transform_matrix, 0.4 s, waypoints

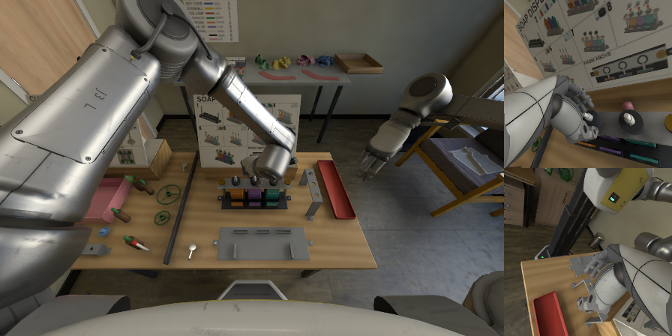R 465 -371 273, -1 0 -100, -64 77 1, 51, tips 13 17 134, 26 84 135, 7 84 136, -11 43 71. L 524 -11 149, 0 1 -100, -85 -53 -1, 36, tips 14 -22 134, 26 -75 135, 6 -73 134, -11 -46 60. Base. Head 0 50. Camera 132 -3 685, 64 0 -77, 0 -100 0
right matrix: -0.771 -0.637 -0.006 0.465 -0.637 0.771 0.002 -0.371 0.004 0.005 -1.000 0.273; gripper: 0.051; thumb: 0.013 0.017 0.134; index: 0.026 0.084 0.135; middle: 0.007 0.084 0.136; ring: -0.011 0.043 0.071
left matrix: 0.532 -0.847 0.004 0.524 -0.847 -0.532 0.009 -0.011 -0.006 -0.008 -1.000 0.149; gripper: 0.036; thumb: 0.014 -0.022 0.134; index: 0.026 -0.075 0.135; middle: 0.006 -0.073 0.134; ring: -0.011 -0.046 0.060
base: 0.000 0.000 0.000
head: 0.001 0.874

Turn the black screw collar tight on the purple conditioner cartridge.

right matrix: -0.771 -0.637 -0.007 0.466 -0.637 0.771 0.002 -0.371 0.004 0.006 -1.000 0.273
left matrix: 0.997 -0.081 -0.008 0.522 -0.081 -0.997 0.005 -0.011 -0.008 -0.004 -1.000 0.148; gripper: 0.038; thumb: 0.014 -0.022 0.133; index: 0.026 -0.076 0.135; middle: 0.006 -0.077 0.135; ring: -0.011 -0.046 0.061
head: 0.002 0.873
